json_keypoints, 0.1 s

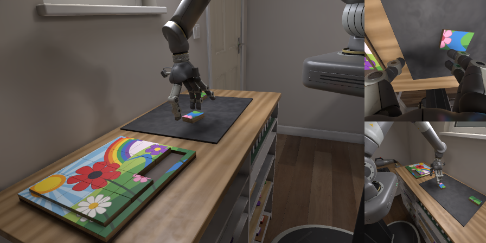R 460 374 87, -8 -3 -100, 33 -94 0, 102, tips 0 -64 176, 30 61 178, 0 61 178, -30 125 157. Base. Camera -306 838 385, 81 -46 -36, -52 -85 -8
{"arm": {"points": [470.3, 378.0, 206.5, 440.0, 431.6, 86.9, 480.6, 316.9, 87.1], "thumb": [0.0, -63.7, 175.9], "index": [30.3, 61.1, 178.2], "middle": [0.0, 61.4, 178.3], "ring": [-30.3, 124.7, 156.9]}, "base": [0.0, 0.0, 0.000]}

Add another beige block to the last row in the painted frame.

{"arm": {"points": [506.2, 334.9, 199.6, 478.8, 386.7, 78.2, 517.2, 270.2, 81.9], "thumb": [0.0, -64.1, 175.9], "index": [30.3, 61.5, 178.2], "middle": [0.0, 61.2, 178.1], "ring": [-30.3, 124.6, 157.0]}}
